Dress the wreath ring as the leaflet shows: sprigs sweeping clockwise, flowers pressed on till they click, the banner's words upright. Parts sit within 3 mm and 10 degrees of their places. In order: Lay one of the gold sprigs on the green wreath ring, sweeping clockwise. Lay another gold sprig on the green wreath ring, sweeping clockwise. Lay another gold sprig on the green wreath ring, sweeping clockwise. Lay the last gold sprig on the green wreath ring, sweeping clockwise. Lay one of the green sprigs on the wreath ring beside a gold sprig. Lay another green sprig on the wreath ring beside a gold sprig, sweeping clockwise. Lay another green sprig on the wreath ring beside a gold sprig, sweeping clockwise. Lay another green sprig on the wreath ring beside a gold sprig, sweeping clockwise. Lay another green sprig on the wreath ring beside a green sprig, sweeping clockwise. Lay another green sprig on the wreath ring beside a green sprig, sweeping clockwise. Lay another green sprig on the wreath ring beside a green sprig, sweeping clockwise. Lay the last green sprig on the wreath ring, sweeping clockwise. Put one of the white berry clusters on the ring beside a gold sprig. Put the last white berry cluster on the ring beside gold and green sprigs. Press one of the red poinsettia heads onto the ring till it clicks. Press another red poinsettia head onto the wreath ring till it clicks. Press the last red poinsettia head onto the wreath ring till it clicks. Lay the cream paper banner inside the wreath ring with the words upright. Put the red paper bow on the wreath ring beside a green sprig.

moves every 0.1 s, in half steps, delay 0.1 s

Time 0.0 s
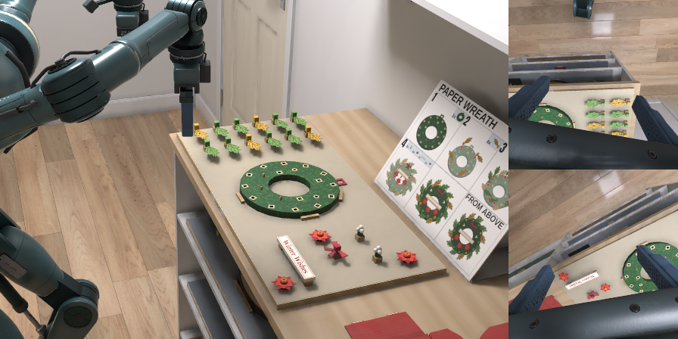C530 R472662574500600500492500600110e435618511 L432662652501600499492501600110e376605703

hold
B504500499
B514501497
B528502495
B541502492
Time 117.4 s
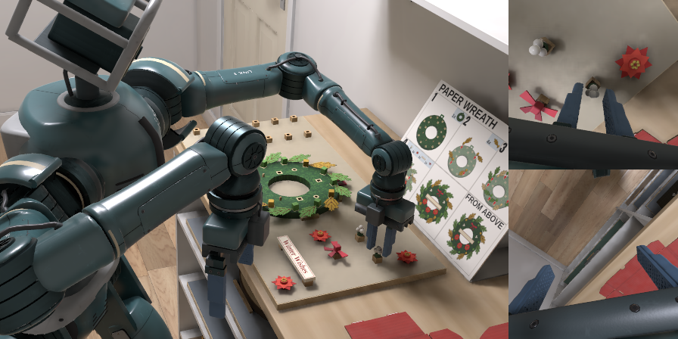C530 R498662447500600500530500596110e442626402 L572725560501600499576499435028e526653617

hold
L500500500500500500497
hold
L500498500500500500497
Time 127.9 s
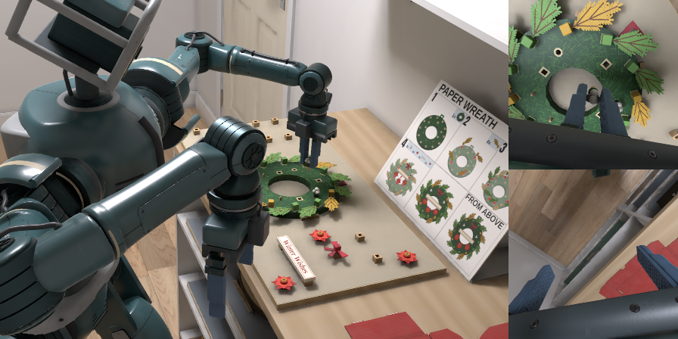C530 R497662447500600500530500596110e442626402 L538715634501600498578498437018e466658658

L475532552
L488526526
L495516509
hold
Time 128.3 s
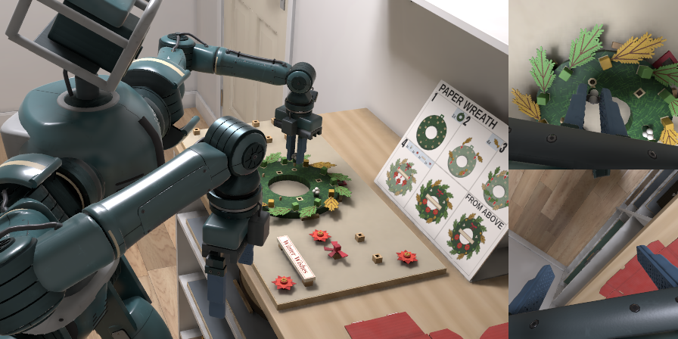C530 R498662447500600500530500596110e442626402 L532721646500600499578499437018e458659659

hold
L501500498
hold
hold
L500502500501500498500
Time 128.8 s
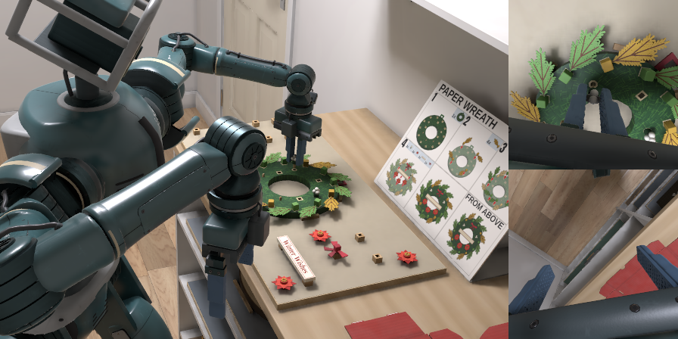C530 R498662447500600500530500596110e442626402 L532722647500600499578499437018e458659659

L502504501500498497500
L502506501
L500508500
L500512500
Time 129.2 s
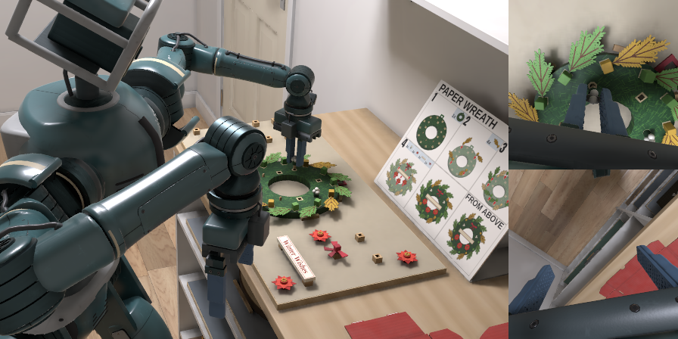C530 R498662447500600500530500596110e442626402 L532723647502600499578498438018e457659659

L500512500
L500512500
L500512500
L500510500e500504500
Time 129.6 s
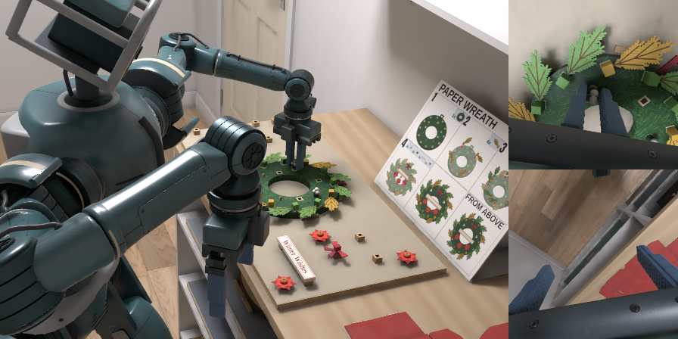C530 R498662447500600500530500596110e442626402 L532726647502600499578498438018e458659659

L500506500e500506500
Le500502500
hold
hold
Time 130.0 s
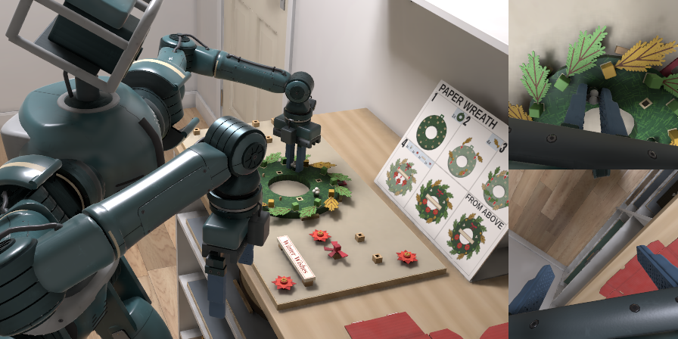C530 R498662447500600500530500596110e442626402 L532727647502600499578498438018e458660659

L500500500500500500506
hold
hold
hold
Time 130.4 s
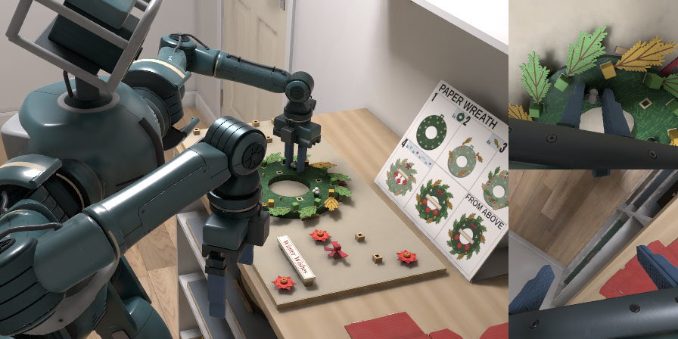C530 R498662447500600500530500596110e442626402 L532727647502600499578498438024e458659659

L500496500
L501470498
L501446496
L503456480
L506482459
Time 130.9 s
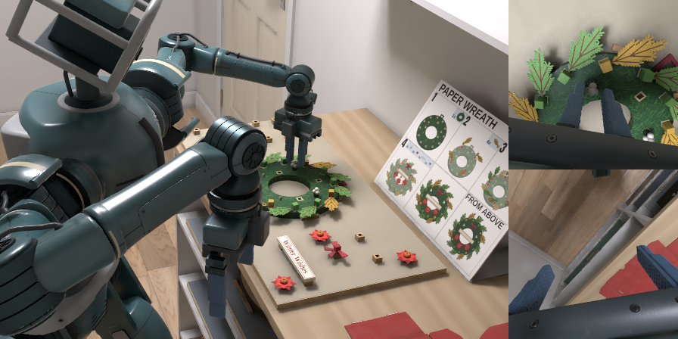C530 R498662447500600500530500596110e442626402 L532720646502600499578498438024e457659659

L512496433502500501500e526500500
L514500410e542498498
L517502397
L518502390
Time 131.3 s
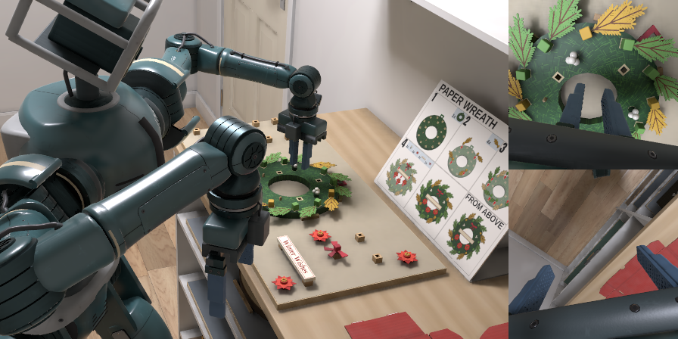C530 R498662447500600500530500596110e442626402 L534718633501600500578499438024e463659659

L517500387
L518500385
L519500388
L517502387
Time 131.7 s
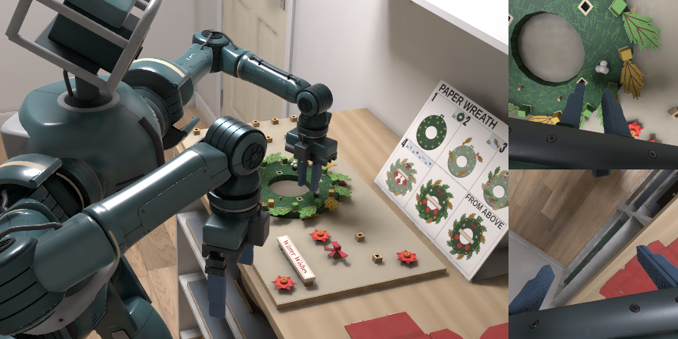C530 R498662447500600500530500596110e442626402 L538718608501600500578499438024e480655656

L517508394500498500500e591482452
L515514403e586482448
L513520424e567486453
L508526448e545498469
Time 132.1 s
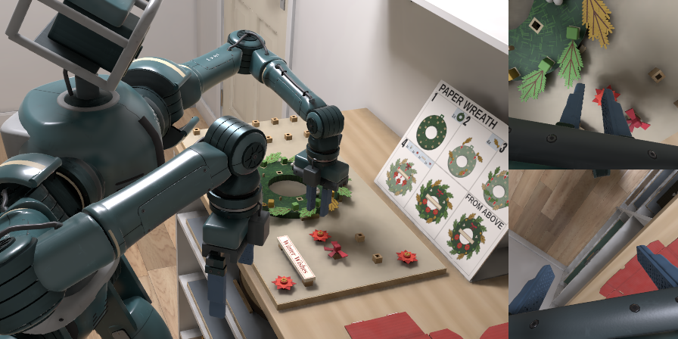C530 R498662447500600500530500596110e442625402 L542720585501600500579500439024e500651646

L504522475
L502514494
L500506500
hold
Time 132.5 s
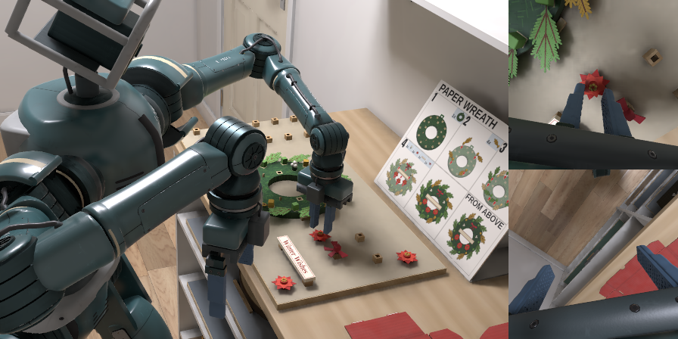C530 R498662447500600500530500596110e442625402 L543724578501600500579499439024e507651641

hold
hold
L500502503
L500506503
L500510503499500502500
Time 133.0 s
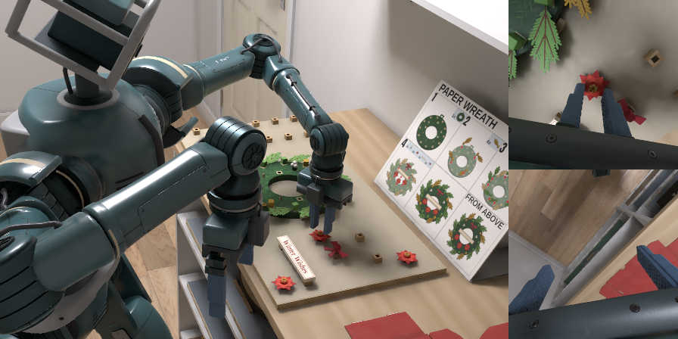C530 R498662447500600500530500596110e441625402 L543725578501600500579499439024e506651641

L502514501499500502493
L500514500
L500510500
hold
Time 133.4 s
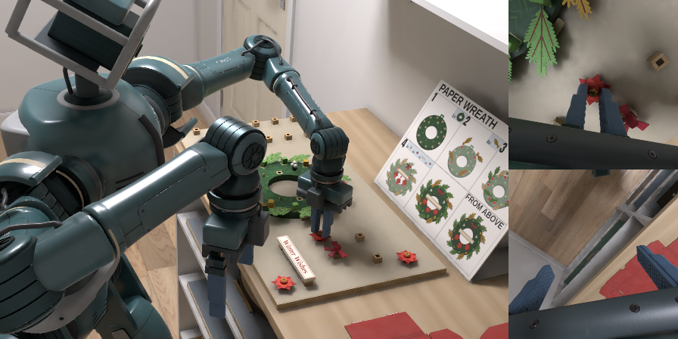C530 R498662447500600500530500596110e441625402 L543728578500600499579500439017e507652641

hold
L500500500
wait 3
L500502500500500500497
hold
L500502500
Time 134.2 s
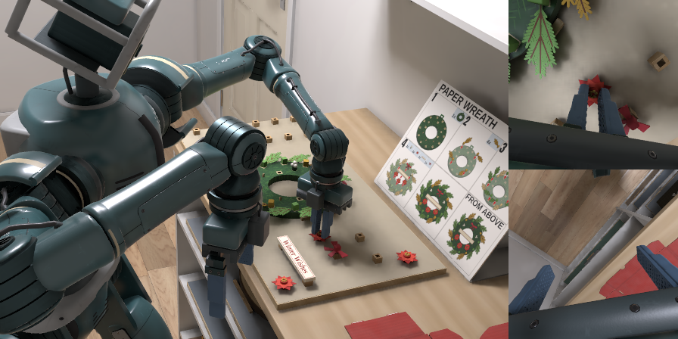C530 R498662447500600500530500596110e442625402 L543728578500600499579499439014e507652641

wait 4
L500498500
L500492500
L500484500
L500478500
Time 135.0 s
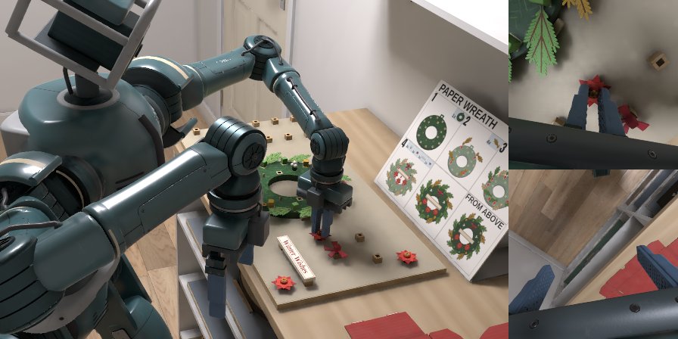C530 R498662447500600500530500596110e442625402 L543727578500600499579500439014e507652641

L500470500
L499462502
L492460514
L481464531
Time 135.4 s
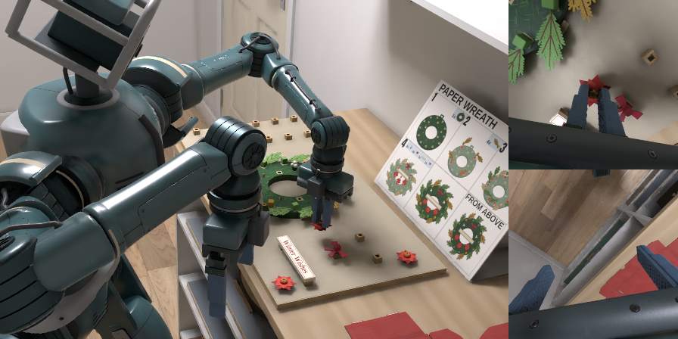C530 R498662447500600500530500596110e442625402 L543720579500600499579499439014e505651642

L469478549
L458488566500502500500
L453496577
L450500580500502500500e397524544
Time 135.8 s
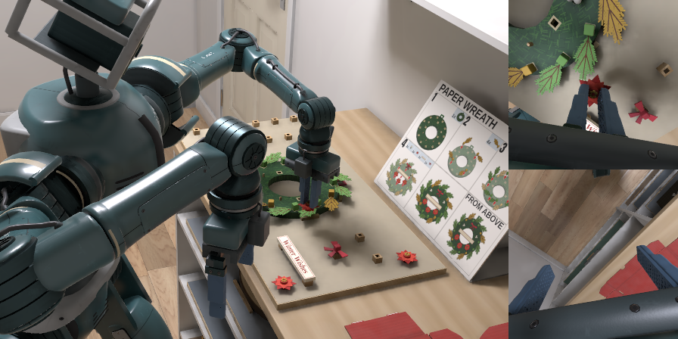C530 R498662447500600500530500596110e442625402 L535715591501600499578499438014e493652650

L449506579e395528534
L453510573e401526527
L464516556e425518515
L475520539500502500500
